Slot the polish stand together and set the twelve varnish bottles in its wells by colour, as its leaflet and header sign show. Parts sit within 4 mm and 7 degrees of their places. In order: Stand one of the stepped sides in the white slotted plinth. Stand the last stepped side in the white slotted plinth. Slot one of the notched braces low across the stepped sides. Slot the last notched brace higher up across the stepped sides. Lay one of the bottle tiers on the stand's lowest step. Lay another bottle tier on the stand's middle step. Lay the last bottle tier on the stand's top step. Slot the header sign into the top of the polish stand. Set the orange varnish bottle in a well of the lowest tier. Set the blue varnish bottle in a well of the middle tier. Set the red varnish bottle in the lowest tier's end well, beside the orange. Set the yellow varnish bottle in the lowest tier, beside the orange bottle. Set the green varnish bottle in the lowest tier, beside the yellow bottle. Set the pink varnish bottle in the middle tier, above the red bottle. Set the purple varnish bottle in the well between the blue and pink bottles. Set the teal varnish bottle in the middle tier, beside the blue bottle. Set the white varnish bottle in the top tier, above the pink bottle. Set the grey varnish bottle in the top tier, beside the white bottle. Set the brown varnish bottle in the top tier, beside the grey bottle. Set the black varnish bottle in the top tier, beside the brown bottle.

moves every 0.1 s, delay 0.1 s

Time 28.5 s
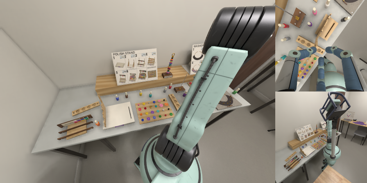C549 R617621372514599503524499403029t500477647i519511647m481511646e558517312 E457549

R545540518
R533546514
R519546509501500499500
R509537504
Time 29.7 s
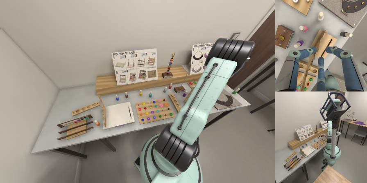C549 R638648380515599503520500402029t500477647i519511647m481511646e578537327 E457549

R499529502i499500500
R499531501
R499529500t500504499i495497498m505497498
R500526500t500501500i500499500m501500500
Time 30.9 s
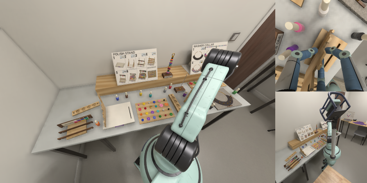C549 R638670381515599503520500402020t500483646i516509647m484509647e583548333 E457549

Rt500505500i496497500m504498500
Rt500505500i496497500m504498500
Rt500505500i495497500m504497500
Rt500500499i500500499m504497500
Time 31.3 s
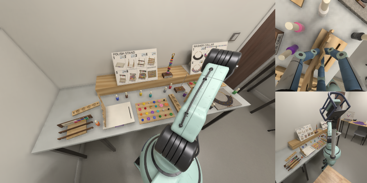C549 R638670381515599503520500402010t500488647i512507647m488508647e583548333 E457549

Rt500499499i501500499m505496499
Rm506496499
Rm506496499
Rt500502499i499499500m502498499
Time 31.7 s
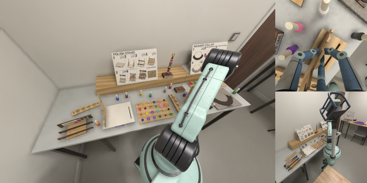C549 R638670381515599503520500402009t500486647i512507646m492506647e583548333 E457549

Rt500513493i485491491m514491489
Rt500524486i473484480m526484477
Rt500530480i469482472m531480468
hold
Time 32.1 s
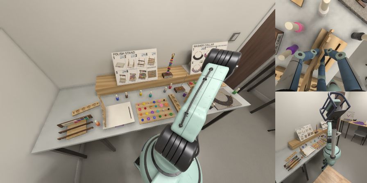C549 R638670381515599503520500402001t500488646i507505644m496505645e583548333 E457549

hold
Rt500527481
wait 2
R500491500
R500482500
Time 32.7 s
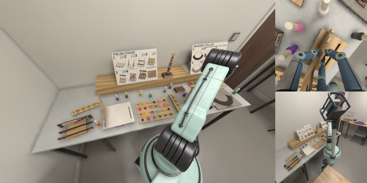C549 R638670380515599503520500402001t500489645i507505644m497505645e583548333 E457549

R497480498500498500500
R494482496499495500500
R487480493498490500500
R479476491497485500500
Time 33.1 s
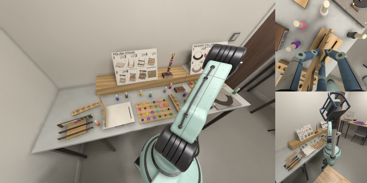C549 R636661379516599503525499403001t500490645i507505644m497505645e580543331 E457549

R471473489495479500500
R467472488494475500500
R465475489494473500500
R465477490494472501500
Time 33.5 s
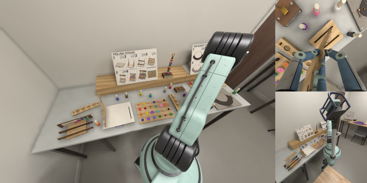C549 R623650375516599502555493417001t500490645i507505644m497505645e571531325 E457549

R466480491494472501500
R466482493494472501500
R467485494494471501500
R468487494495472501500
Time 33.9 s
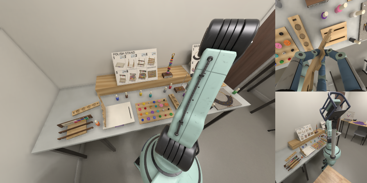C549 R608641371515599500585488448001t500490645i507505644m497505645e560522320 E457549

R469488494495472502500
R469489495494472502500
R469490495494472501500
R469492495495472501500
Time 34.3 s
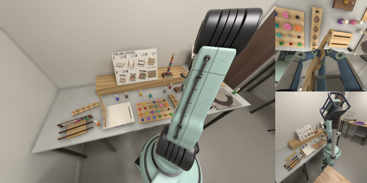C549 R595636369513599499598487489001t500490645i507505644m497505645e552517315 E457549

R469493496495472502500
R470493496495472502500
R471494496495472502500
R471496496495472502500
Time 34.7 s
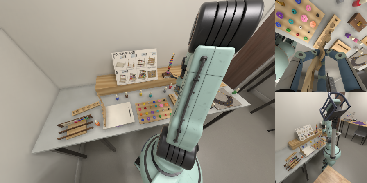C549 R581633367513599497594489532001t500490645i507505644m497505645e545513310 E457549

R470497496495472502500
R471497497495472502500
R471497497496471502500
R471499496496471502500
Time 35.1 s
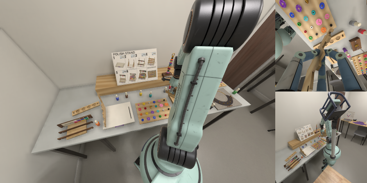C549 R569632365512599495572495569001t500490645i507505644m497505645e539511307 E457549

R471500496495472503500
R471500496495472503500
R471500497496472503500
R471501496496472502500
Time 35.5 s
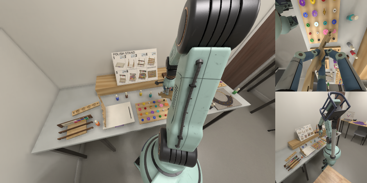C549 R556632363511599494537502593001t500490645i507505644m497505645e535510305 E457549

R470502496496472502500
R470503496496472503500
R471504496496472504500
R471505496496472503500
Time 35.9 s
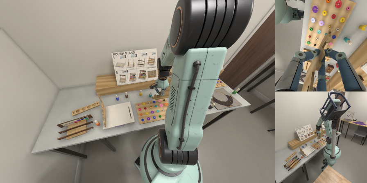C549 R543633362510599492495508600001t500490645i507505644m497505645e531510303 E457549

R470505496496472503500
R469506495496471503500
R470507495496472504500
R470507495496472504500
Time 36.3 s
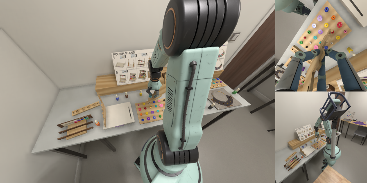C549 R530635360509599491454513588001t500490645i507505644m497505645e527510304 E457549

R469508495497472504500
R468510494497472504500
R467511492496472504500
R467512492496472504500
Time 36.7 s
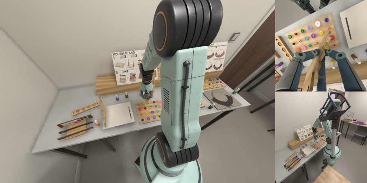C549 R516639357508599489421513559001t500490645i507505644m497505645e522512306 E457549

R466514492497472504500
R465515491497472504500
R464517489497473505500
R462520488497472505500
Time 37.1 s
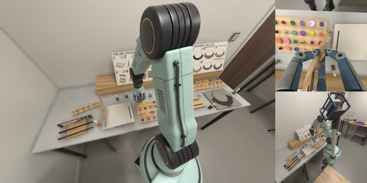C549 R501645353508599487403511521001t500490645i507505644m497505645e516514309 E457549

R463522487498474505500
R466522486498478504500
R474519487498483503500
R481516490499488503500
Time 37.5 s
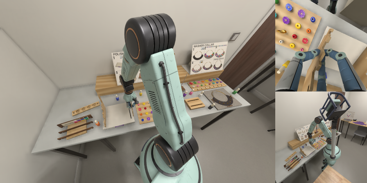C549 R486655347507599486401505484001t500490645i507505644m497505645e507519313 E457549

R490514494499494502500
R497512498500498501500
R500507500
R500502500
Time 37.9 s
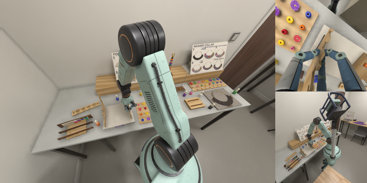C549 R482661345507599486403503475001t500490645i507505644m497505645e502523316 E457549

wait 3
R500500500
R500501500501501501500
R501501499502501501500
R501501499503501501500
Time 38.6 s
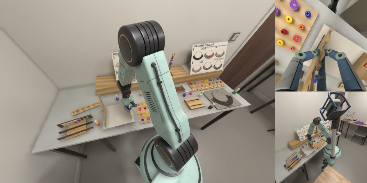C549 R482661345506599486403502476001t500490645i507505644m497505645e502523316 E457549

R501501500503501501500
R501502500502501501500
R501502500502502501500
R501501499502502501500
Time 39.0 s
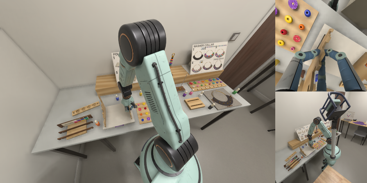C549 R482662345504599490402502478001t500490645i507505644m497505645e502523316 E457549

R501501499503502501500
hold
R500503500502501500500
R500504500
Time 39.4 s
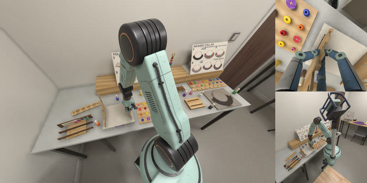C549 R483662345503600493402501481001t500490645i507505644m497505645e502522315 E457549

R500505500
R500505500
R500504500
R500503500
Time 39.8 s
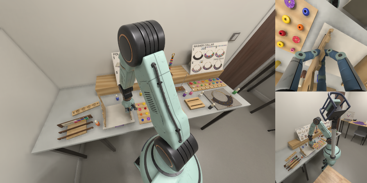C549 R483665345503600494402502481001t500490645i507505644m497505645e501523316 E457549

R500502499
R501502498
R501501497
R500501498
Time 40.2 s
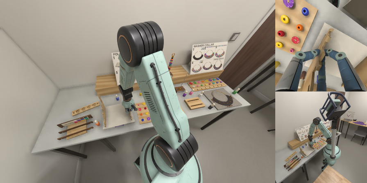C549 R483666344503600494402502481001t500490645i507505644m497505645e501524317 E457549

R500502499499500500500
R500503500
R500504501498500500500
R500504501
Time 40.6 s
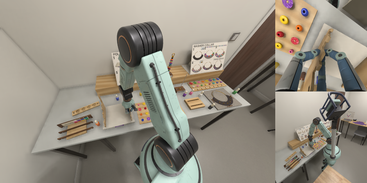C549 R483666344503600493402502481001t500490645i507505644m497505645e501524317 E457549

R500504501498500499500
R499504502498500499500
R499505502497500500500
R500504502498500500500
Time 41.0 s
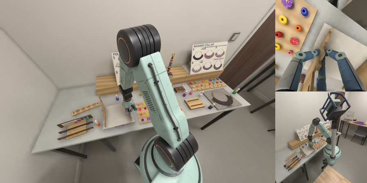C549 R483668345504599490402502481001t500490645i507505644m497505645e500526319 E457549

R500503502499500500500
R500503501499500500500
R500503500
hold
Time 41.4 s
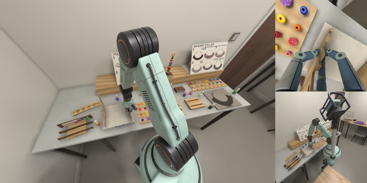C549 R483670345504599488402501481001t500490645i507505644m497505645e499528321 E457549

hold
hold
R500500500
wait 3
Rt500519488i478486482m522484480
Rt500506497i493496496m507495495
Rt500499500i501501500m498501500
Rt500497500i504502500m496502500
